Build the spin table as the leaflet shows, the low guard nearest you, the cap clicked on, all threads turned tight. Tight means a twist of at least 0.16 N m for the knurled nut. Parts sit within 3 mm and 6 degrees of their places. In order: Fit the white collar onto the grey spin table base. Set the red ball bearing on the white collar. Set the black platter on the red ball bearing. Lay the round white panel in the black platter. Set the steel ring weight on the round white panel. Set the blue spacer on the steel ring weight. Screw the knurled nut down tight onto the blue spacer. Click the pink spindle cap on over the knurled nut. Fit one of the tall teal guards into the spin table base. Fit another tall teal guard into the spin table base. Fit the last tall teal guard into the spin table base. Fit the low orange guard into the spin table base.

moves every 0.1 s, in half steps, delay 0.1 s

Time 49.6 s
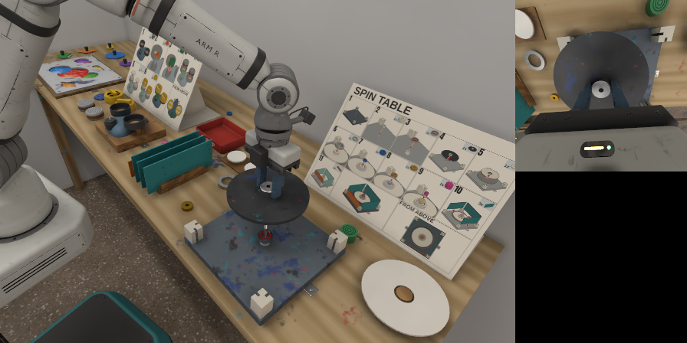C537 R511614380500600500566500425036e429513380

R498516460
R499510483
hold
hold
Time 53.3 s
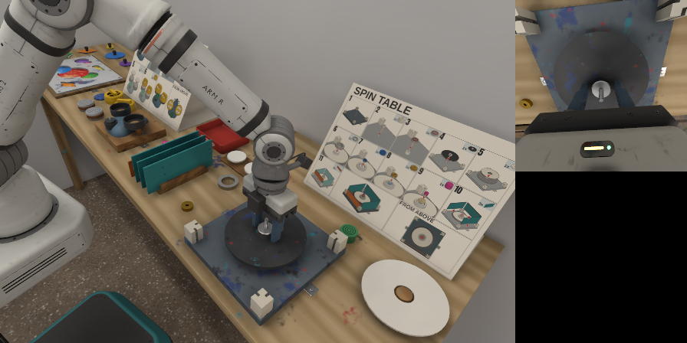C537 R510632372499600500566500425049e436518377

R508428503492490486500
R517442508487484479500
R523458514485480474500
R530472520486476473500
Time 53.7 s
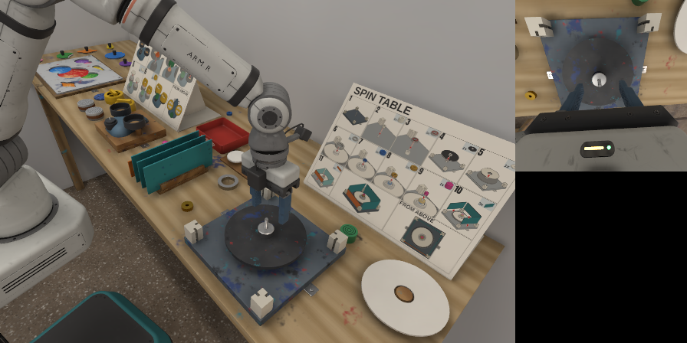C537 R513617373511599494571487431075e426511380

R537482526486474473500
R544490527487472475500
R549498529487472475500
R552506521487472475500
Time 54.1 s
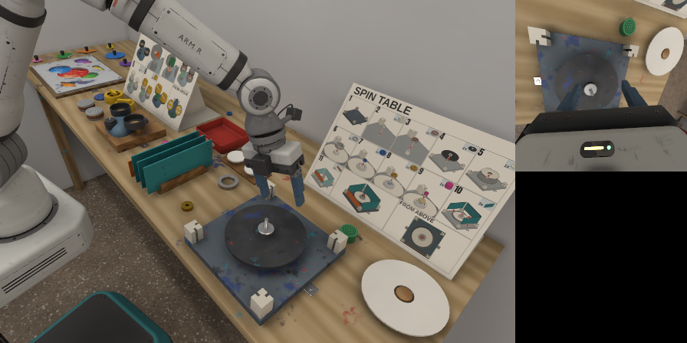C537 R521613378531594488579468447076e424509384

R556512513489472474500
R555516487488474472500
R555520461488474472500
R548520438490474472500
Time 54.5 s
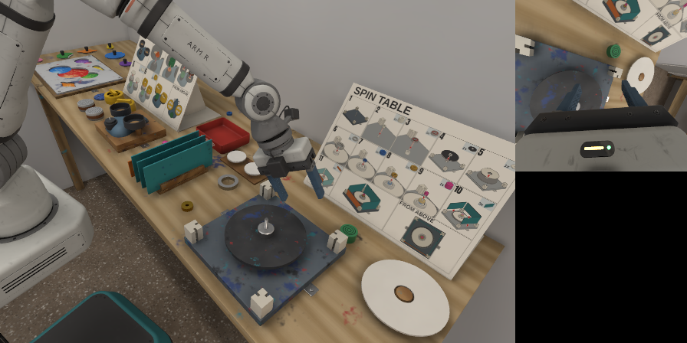C537 R532616379550586488579449467076e428512383

R541516428492474471500
R535514424492474471500
R534512422494474470500
R535510424496472471500
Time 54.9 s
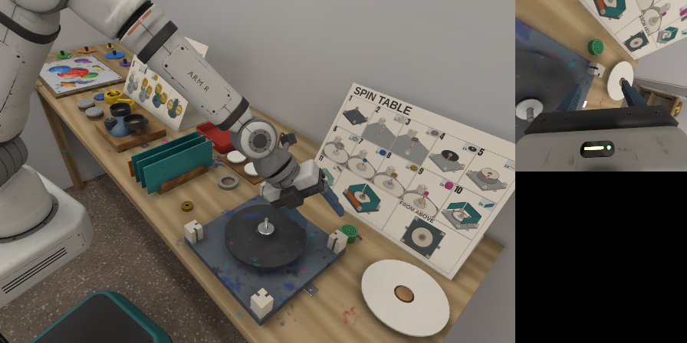C537 R540619365568573493572432485076e432516374

R535508424499472472500
R535508429500470474500
R535508433500470474500
R534508436502470473500
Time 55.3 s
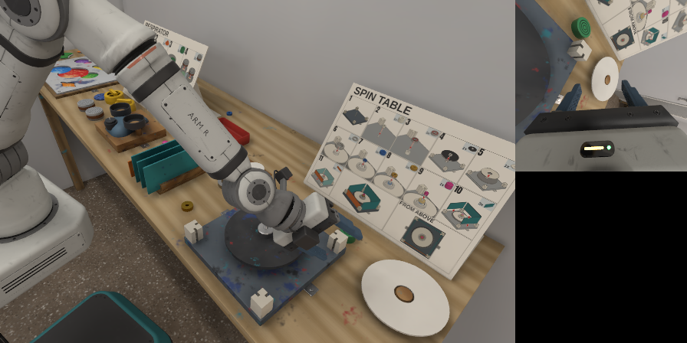C537 R548621350580559508559419500076e438523361

R533508438502472473500
R530508442500472474500
R526508448501472476500
R519510462501478482500
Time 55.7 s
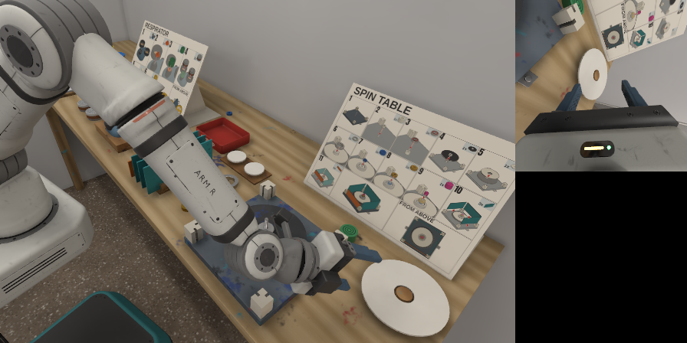C537 R553623339586546523545411509076e442531351

R513512475500486489500
R506506489
hold
hold
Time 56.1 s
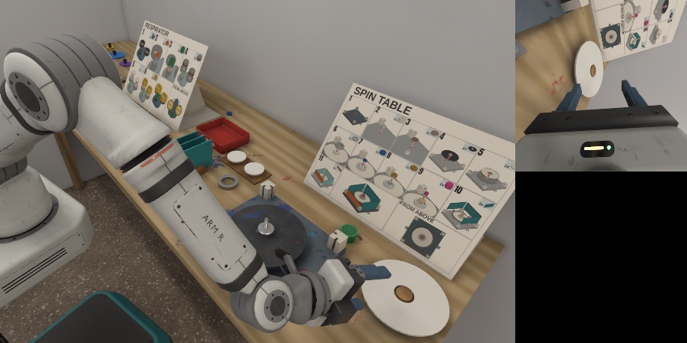C537 R556625332586538533535408514076e445539344

hold
hold
R508518503
R513536505
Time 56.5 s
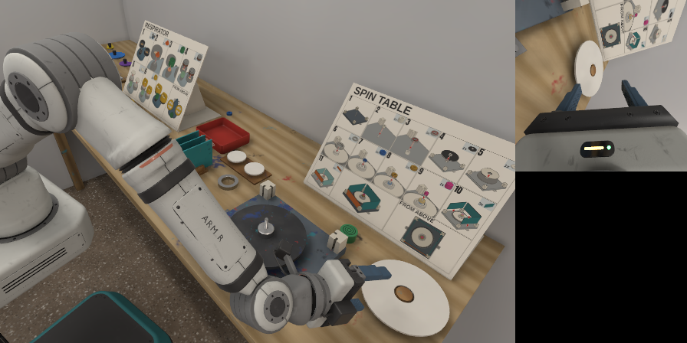C537 R556625333586538533535407514076e445539344

R518548506
R519540505
R521526508
R526512511
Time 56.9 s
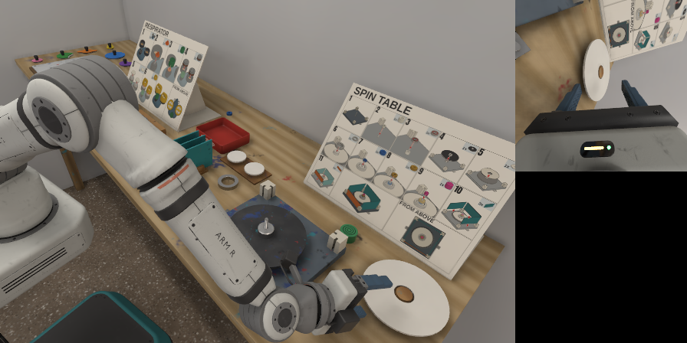C537 R561634334586538533535408514076e450547343

R526502511
R521500508500500500460
R513498505500500500460
R504494500500500500460
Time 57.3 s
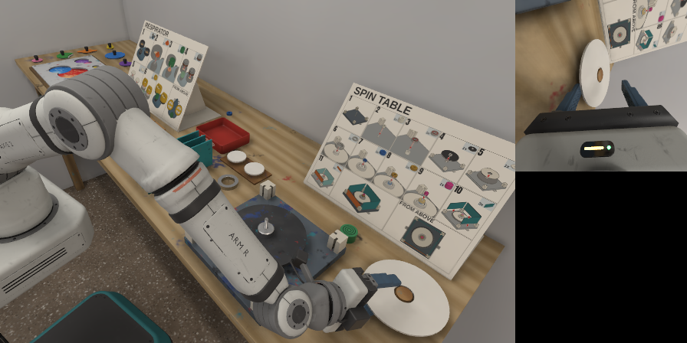C537 R565634336586538533535408514072e452549344

R497494499500500500460
R497494499500500500460
R497494499500500500460
R497492499500500500460
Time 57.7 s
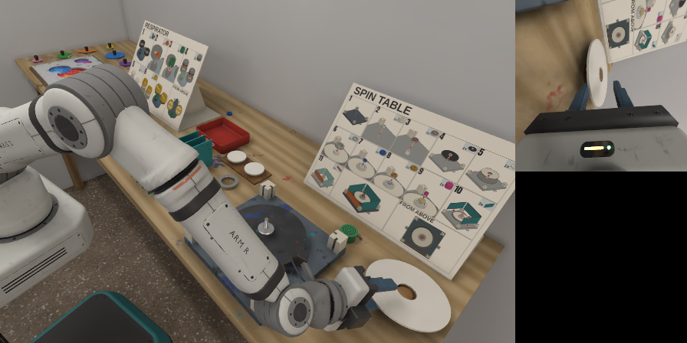C537 R565633336586538533535408514041e452549344

R497494499500500500464
R497494499
R499494498
R499494498
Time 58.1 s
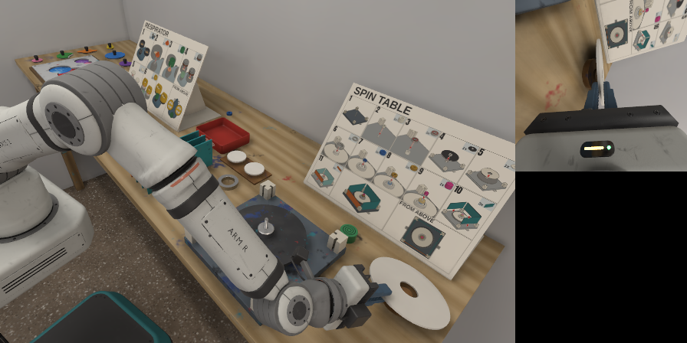C537 R564632335586538533535408514004e451547344

R498496501
hold
hold
hold
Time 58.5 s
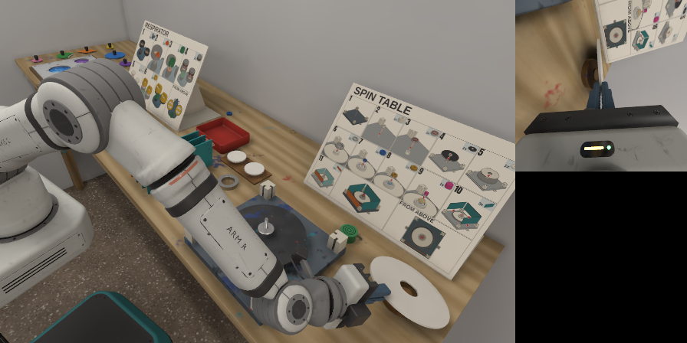C537 R564631335586538533535408514003e451547345

R500474500
R496448502
R476434510501498497500
R450440519504494494500
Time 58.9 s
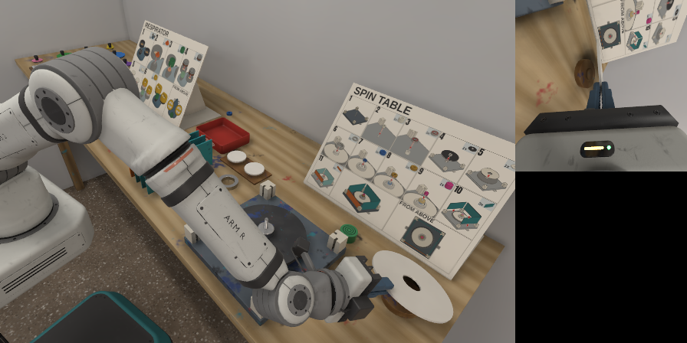C537 R562623336586538534535407514003e448541346

R424450530504490490500
R405460536505488487500
R394470543507486486500
R392474542509484485500
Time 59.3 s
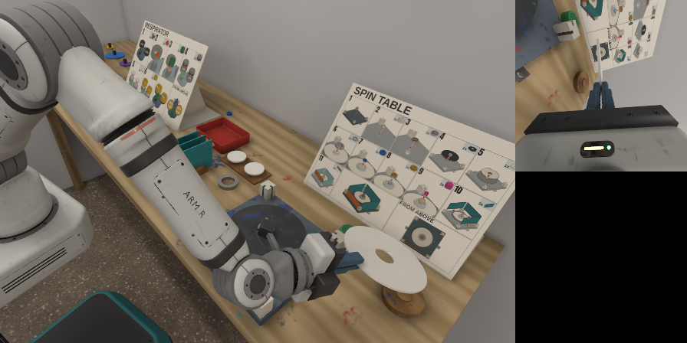C537 R547615342587531540528405513003e441531347

R392476542509484485500
R392474542509484485500
R392476542507486486500
R390482542508488488500
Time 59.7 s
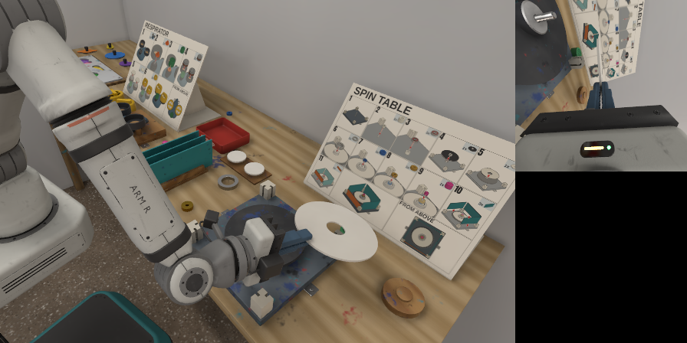C537 R522610352584519551516402510003e430521347

R390494542505490491500
R394508543503494497500
R410524538
R431536531
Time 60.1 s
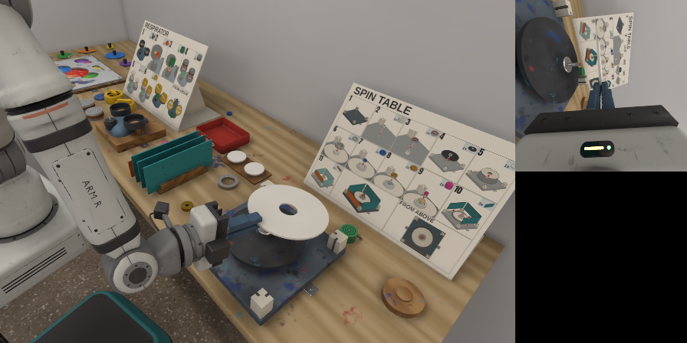C537 R503610360583515554512401508003e424517347

R461550516
R485556506
R498552501
R500540500
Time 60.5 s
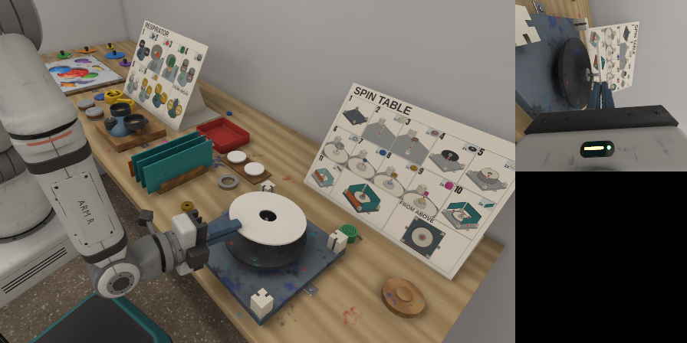C537 R496622363582514555512401508003e429523343

R500522500
hold
hold
hold
hold
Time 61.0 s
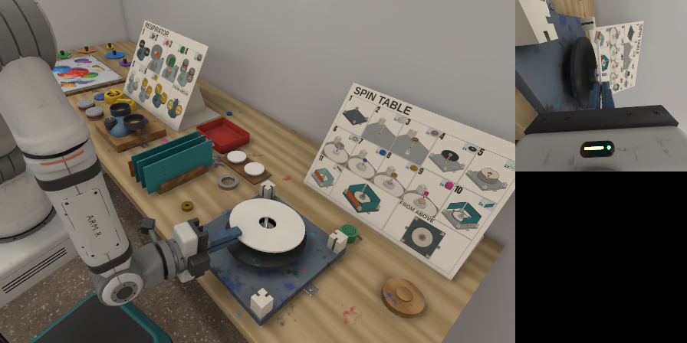C537 R496624363582515555512401508003e431525341

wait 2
R497504497
R496508495
R496512495
R497512499
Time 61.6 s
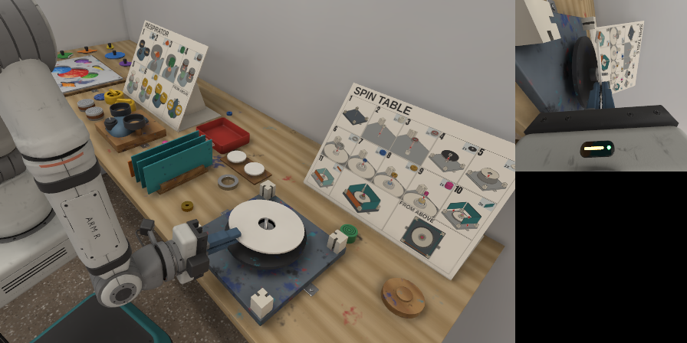C537 R496626362582515555512401508003e432527340

R498512501
R500512500
hold
hold
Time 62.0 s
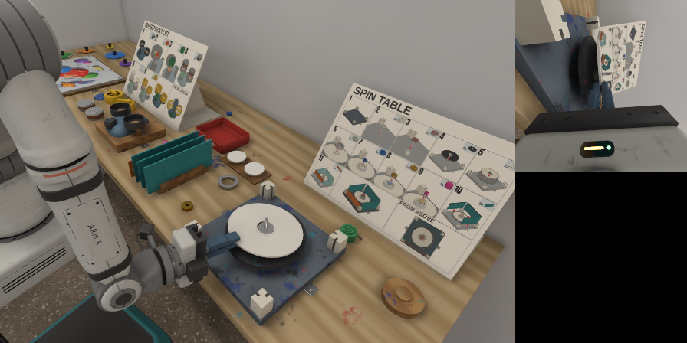C537 R495628362582514555512401508003e433529339

hold
R500500500500500500517
hold
hold
hold
